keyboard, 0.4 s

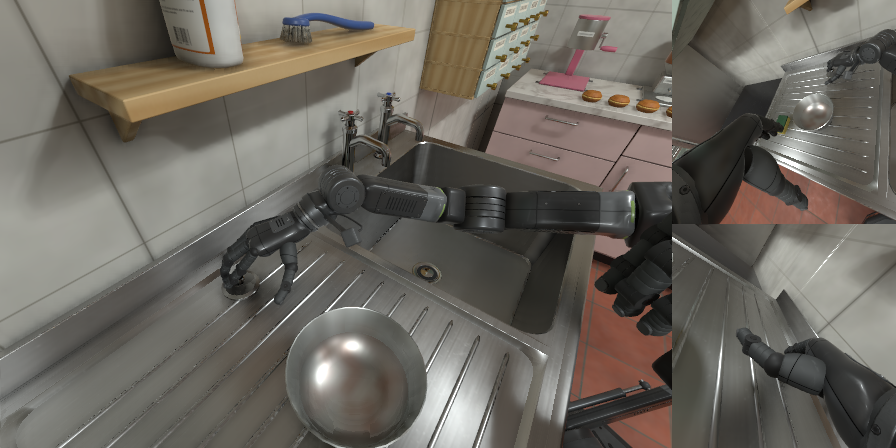R -130 445 368, -31 94 -13, -86 -33 -38, 43, tips 103 49 75, 21 106 124, 4 106 125, -13 107 122, -29 103 103. L 256 163 139, 0 100 0, 99 0 13, 96, tips 15 12 123, 21 -106 124, 4 -106 125, -13 -107 122, -28 -104 102. Camera 1347, 1 65 76, 100 -2 0

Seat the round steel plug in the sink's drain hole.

R> d31 r4 w42 i1 q3 l3 x1
